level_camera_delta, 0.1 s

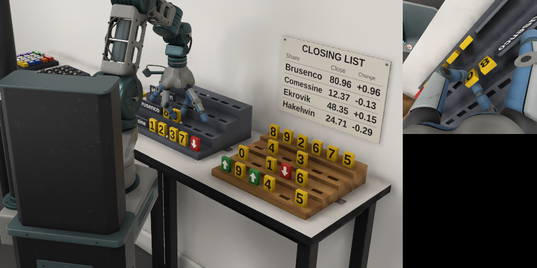R -70 722 1756, 0 100 0, 71 0 70, 16, tips 0 -19 157, 124 0 138, 0 16 158, -124 0 138. Base. Camera 764, 0 41 91, 100 -1 0

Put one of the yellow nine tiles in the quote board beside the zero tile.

R500500500500500500505t500499500i500500500m500505500 B500500500
